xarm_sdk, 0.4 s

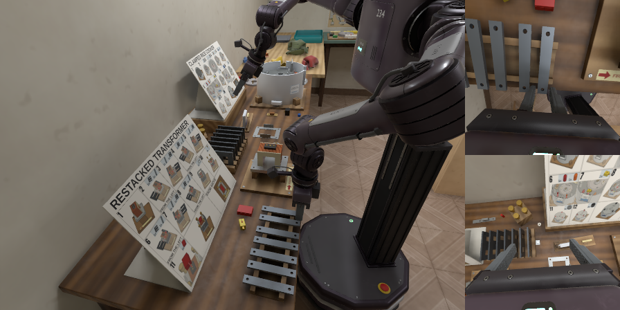R 500 -271 245, 48 -13 -87, -27 -96 0, 110. L 344 231 31, 0 0 -100, -28 -96 0, 28. Base. Camera 514 775 629, 3 -82 -57, -100 0 -6
right.set_servo_cartesian([500.0, -271.5, 245.1, -179.8, -30.1, -15.9])
right.set_gripper_position(850)
left.set_servo_cartesian([343.9, 231.2, 31.1, 179.9, -0.2, -16.4])
left.set_gripper_position(220)
base.move(0.0, 0.0, 0.0)

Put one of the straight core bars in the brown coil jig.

right.set_servo_cartesian([500.0, -271.6, 245.0, -179.7, -30.1, -15.9])
left.set_servo_cartesian([344.5, 231.9, 31.0, 179.9, -0.1, -16.4])
left.set_gripper_position(3)
base.move(0.1, 0.1, 0.0)
